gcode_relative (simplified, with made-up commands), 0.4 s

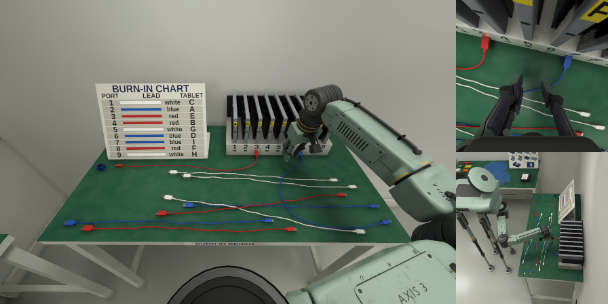R 721 -235 886, 20 4 -98, 21 -98 1, 33. Base. Head 0 43. Camera 238 0 1350, 73 0 -69, 0 -100 0

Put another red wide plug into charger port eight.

G91 G1 X-44.0 Y99.3 Z2.7 A0.0 B0.9 C18.3 S32.9
